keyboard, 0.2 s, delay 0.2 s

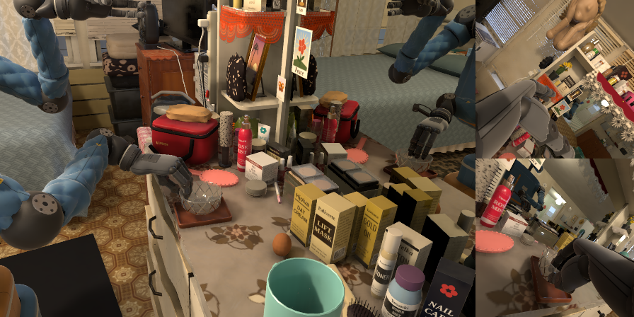R -117 496 786, 47 88 -1, 87 -46 -16, 0, tips 17 41 122, 24 58 124, 6 53 124, -14 61 121. L -268 80 968, 90 0 -43, -43 -3 -90, 96, tips 17 13 122, 29 -106 124, 6 -107 125, -18 -107 121. Camera 1369, 2 45 89, 100 -4 0

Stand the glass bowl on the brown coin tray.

R> f3
